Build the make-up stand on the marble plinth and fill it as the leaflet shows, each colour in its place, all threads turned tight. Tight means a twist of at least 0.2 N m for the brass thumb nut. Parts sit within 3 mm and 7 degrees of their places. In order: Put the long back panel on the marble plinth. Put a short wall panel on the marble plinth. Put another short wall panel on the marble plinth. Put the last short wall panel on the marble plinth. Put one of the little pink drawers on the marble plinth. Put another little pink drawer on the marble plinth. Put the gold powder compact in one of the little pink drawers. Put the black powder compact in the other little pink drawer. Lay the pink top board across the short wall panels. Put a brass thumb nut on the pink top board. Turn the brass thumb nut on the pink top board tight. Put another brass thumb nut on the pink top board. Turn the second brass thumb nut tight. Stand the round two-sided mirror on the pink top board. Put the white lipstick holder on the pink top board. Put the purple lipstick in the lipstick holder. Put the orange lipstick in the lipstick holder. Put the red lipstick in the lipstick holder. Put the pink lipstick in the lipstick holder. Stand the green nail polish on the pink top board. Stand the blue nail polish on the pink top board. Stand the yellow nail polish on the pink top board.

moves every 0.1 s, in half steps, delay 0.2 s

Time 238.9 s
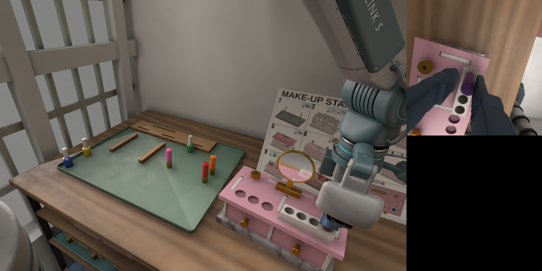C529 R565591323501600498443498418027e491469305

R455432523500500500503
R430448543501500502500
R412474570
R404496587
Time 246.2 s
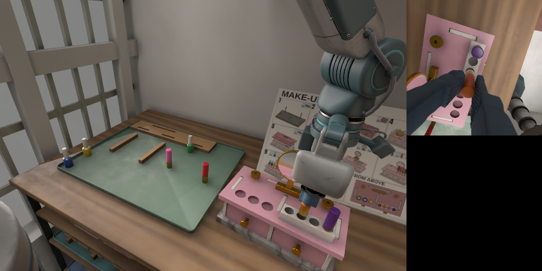C529 R555583330498600499444498417017e484461307

R497512499
R497512499
R497512499
R497512499
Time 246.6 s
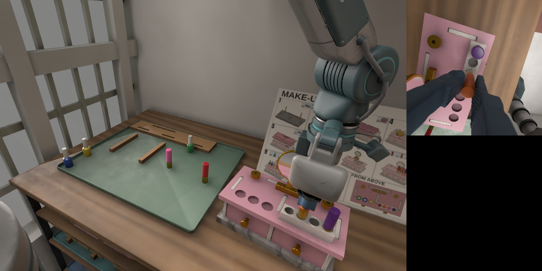C529 R555586330500600498444498417017e484462308

R497512499
R497512499
R497512499
R497512499
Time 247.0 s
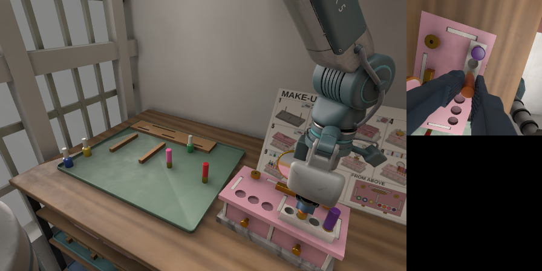C529 R555588330500600498444498417017e485463308

R497512499
R497510499
R497506499
hold
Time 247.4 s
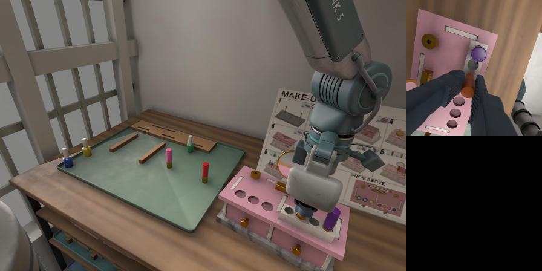C529 R555590330500600498444498417017e486464309

hold
R499502498500500500510
hold
hold
hold
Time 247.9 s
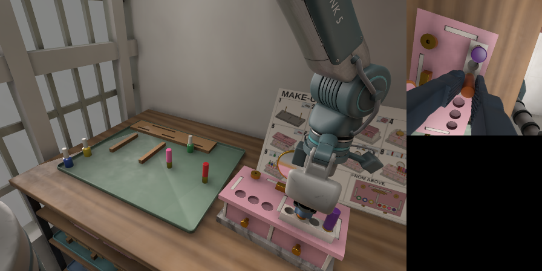C529 R555591330500600498444498417017e486465309

R497498499
R497490499
R494476499
R487454499
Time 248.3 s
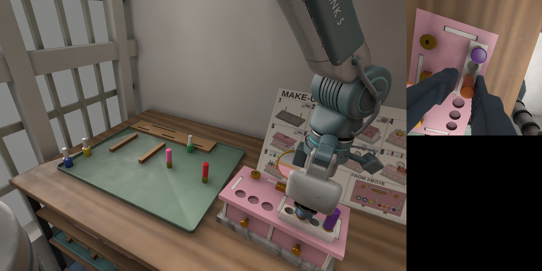C529 R555591330499600498444498417027e487465309

R475436502
R449436517
R424452537
R403480560
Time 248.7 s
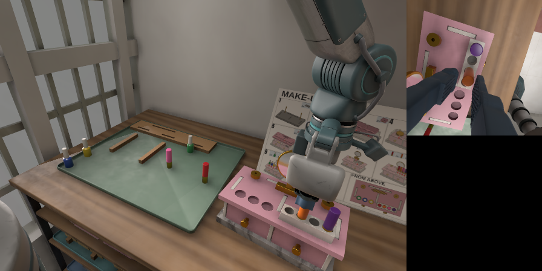C529 R553583330500600498444498417027e482459308

R397500579
R399516597501502502500
R409522605503502501500
R417528612
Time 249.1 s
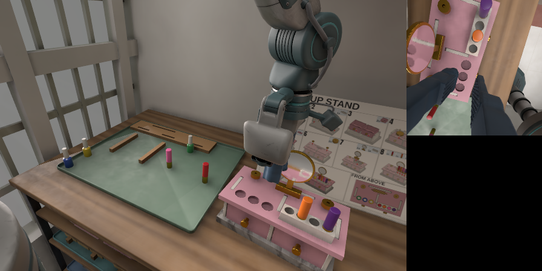C529 R536577341500600498444498417027e471450312

R423534614503500501500
R428544615
R434554609
R443570593503502501500
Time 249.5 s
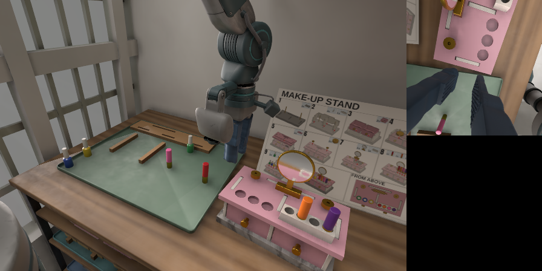C529 R519582363500600498443499418027e464451324

R453578573
R470570545
R484552523
R495528506
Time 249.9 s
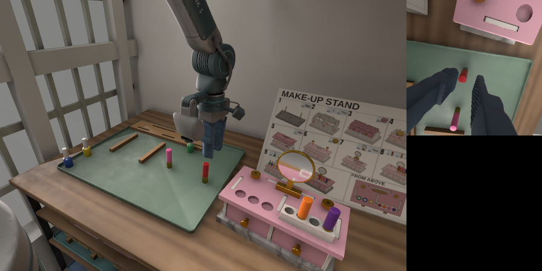C529 R508595383501600499442499418027e463459338

R498510501503500500500
hold
hold
R499502498
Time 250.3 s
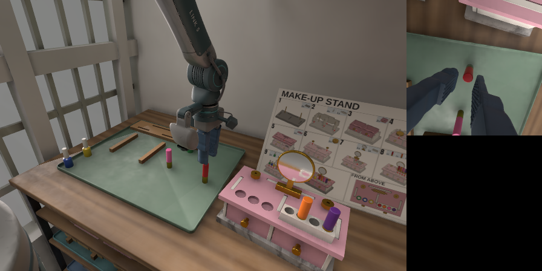C529 R506602386500600499442500418027e464464342

R499506498
R499514498
R498526501
R498536501
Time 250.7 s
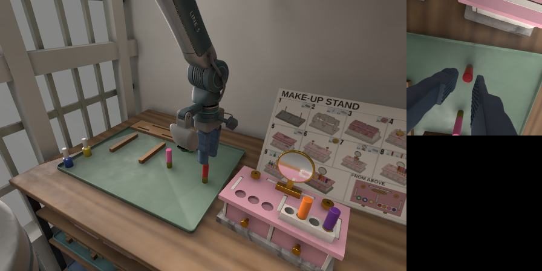C529 R506602386500600500442500418027e464464342

R500542500
R500542500
R500532500
R500520500
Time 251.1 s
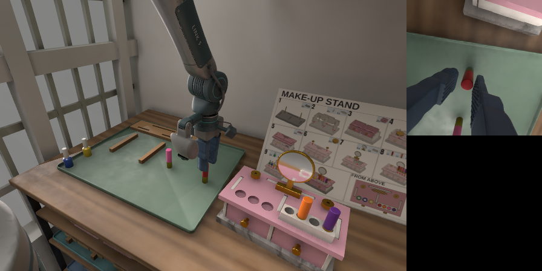C529 R506608386500600500442500418027e466468344

R500508500
hold
hold
R499502498500500500473
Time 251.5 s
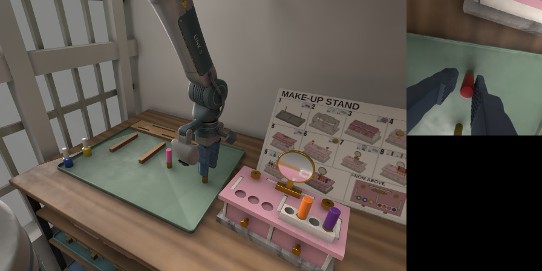C529 R506613386500600500442500418027e468471346

hold
hold
hold
hold
hold
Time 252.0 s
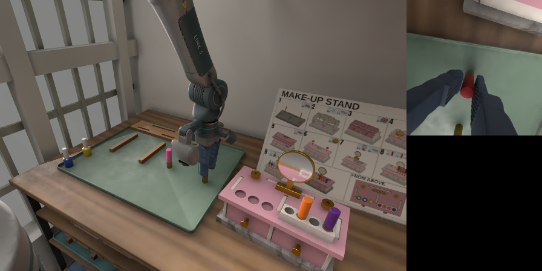C529 R506613386500600500442500418018e468471346

hold
hold
R497490500
R498474497
R504444492
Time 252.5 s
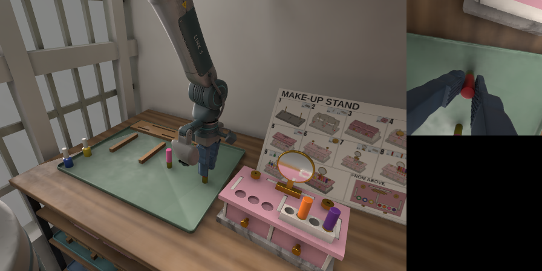C529 R506613386500600500442500418017e468471346

R512420482
R526404464
R543406446
R561422423500498503500
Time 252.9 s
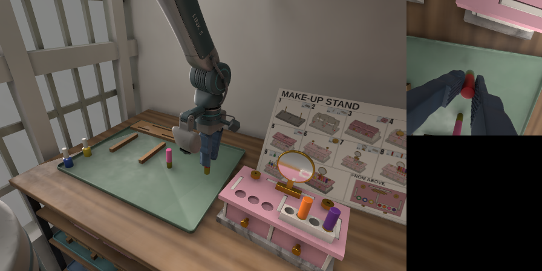C529 R508601384500600500442500418017e465465341

R573444409
R583464399
R586476395497500499500
R587486394
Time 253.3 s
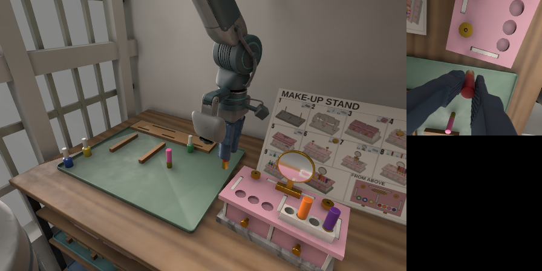C529 R521586368499600501443500418017e466455328

R587492394497498499500
R584498396
R577500404
R559500427
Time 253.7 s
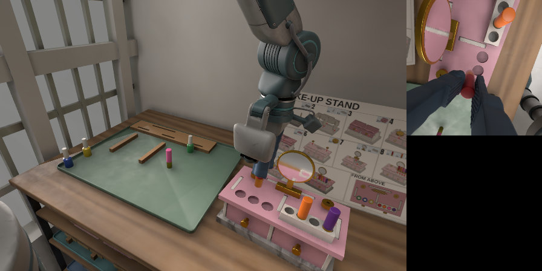C529 R538583347498600500444499417017e474455317

R540500452
R518500476
hold
hold
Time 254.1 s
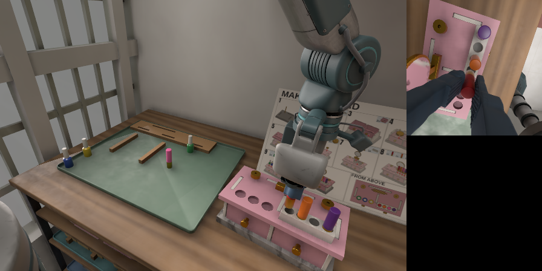C529 R550583334498600500444499417017e481458309

hold
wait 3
R497500502
hold
hold
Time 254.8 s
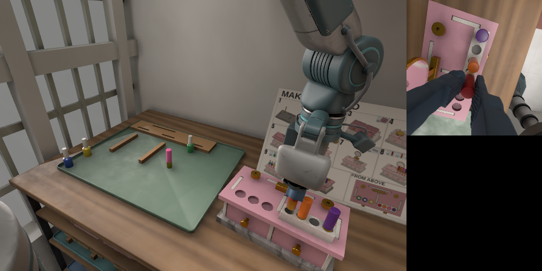C529 R550583333498600499444499417017e481459309

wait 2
R497504499499500498500
R497510499
R496512501496500498500
R497512499
